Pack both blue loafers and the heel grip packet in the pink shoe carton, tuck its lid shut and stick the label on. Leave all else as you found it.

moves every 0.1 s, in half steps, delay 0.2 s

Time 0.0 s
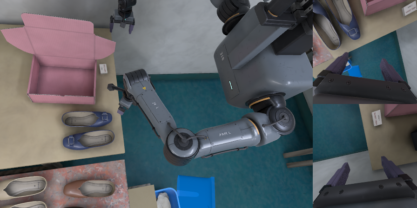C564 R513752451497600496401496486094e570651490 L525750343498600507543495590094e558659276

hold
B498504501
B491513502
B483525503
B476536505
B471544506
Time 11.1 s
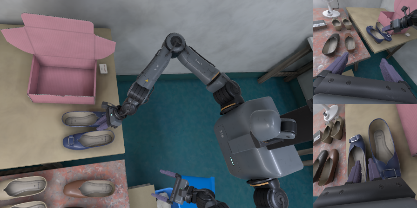C564 R496775319440574471484524596024e572704403 L565751254422554531537500593094e642709159

R494506499
R489514495
R482526490
R477534485
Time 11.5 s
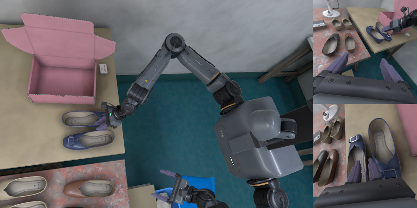C564 R495775319440574471484524596024e572704403 L565751254422554531537500593094e642709159

R473538482
R471538481
R478530487500502500500
R487516493
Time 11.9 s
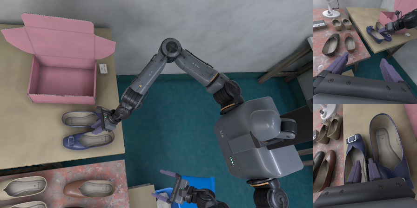C564 R489784315440574471484524596024e567708396 L565751254422554531537500593094e641709159

R495506497
R498502500
hold
R500500500500500500476
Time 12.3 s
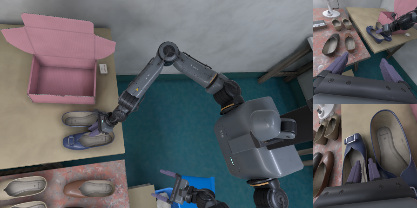C564 R487787314440574472485524596024e566709394 L565751254422554531537500593094e641709159

hold
hold
hold
hold
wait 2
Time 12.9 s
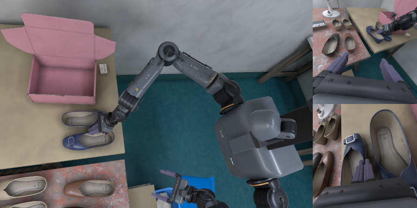C564 R487787314440575472485524596005e566709394 L565751254422554531537500593094e642709159

hold
R500494500
R498484502
R494466507
R491450514
R487436522e511468515
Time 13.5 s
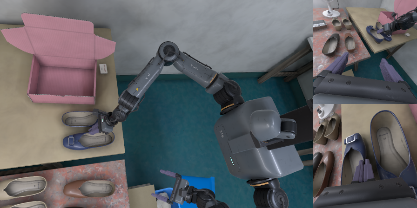C564 R487784314440575472484524596005e567708395 L565751253422554531537500593094e642709159

R483426529498502502500
R474424541
R470430551500502500500
R465436558500504500500
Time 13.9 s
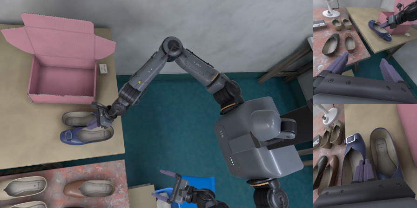C564 R484770320439574472485524596005e570701399 L565751254422554531537500593094e642709159

R462448561
R460456569500504502500
R456462576500504502500
R454476578500504500500e508488508
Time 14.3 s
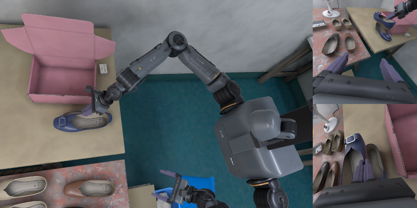C564 R476757333439574473487524596005e573698403 L565751254422554531537500593094e642709159

R454484578500504500500
R451492581500504502500
R450498587500506502500
R450502585
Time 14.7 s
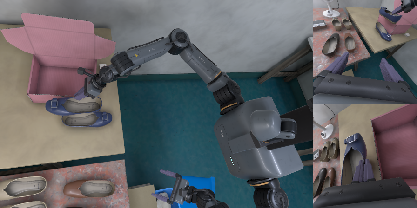C564 R466752350438575475490524596005e574697404 L565751254422554531537500593094e642709159

R454506580500504502500
R457508572500504502500
R463508564500504500500
R474506543
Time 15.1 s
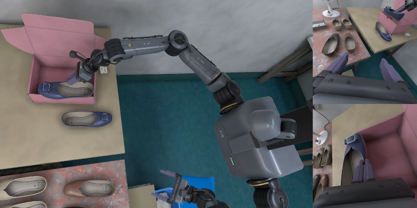C564 R455753369437574477493524597005e572699402 L565751254422554531537500593094e641709159

R484502525
R494502511
R499500504
R500498500
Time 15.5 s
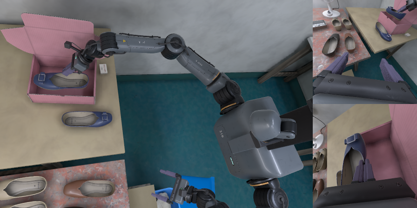C564 R450754378437574478494524597005e569700398 L565751254422554531537500593094e641709159

hold
hold
hold
R500512500
R498530500
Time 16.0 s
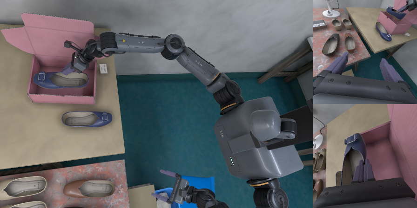C564 R450755378437574478494524597005e569700398 L565751254422554531537500593094e642709159

R500548502
R500562502
R500572502
R500574502
